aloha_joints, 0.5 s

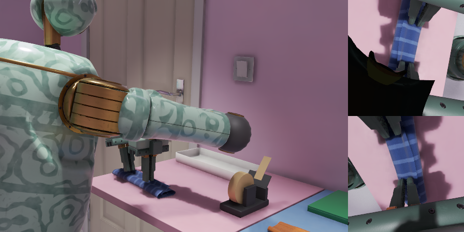R joints 90 21 -85 120 119 -119 52, 387 -41 39, 0 0 -100, 100 -6 0, 7. L joints 78 37 -74 128 107 -101 25, 393 61 41, -1 -32 -95, -100 5 0, 8. Torso joints 215. Base. Camera -295 -891 414, 66 73 -18, 74 -67 3
[1.361, 0.650, -1.283, 2.237, 1.865, -1.759, 0.430, 0.07, 1.571, 0.372, -1.489, 2.100, 2.076, -2.071, 0.902, 0.06, 0.215, 0.000, 0.000, 0.000]

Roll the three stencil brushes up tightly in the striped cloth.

[1.332, 0.643, -1.283, 2.190, 1.834, -1.743, 0.377, 0.08, 1.538, 0.375, -1.489, 2.060, 2.035, -2.064, 0.852, 0.08, 0.215, 0.000, 0.000, 0.000]
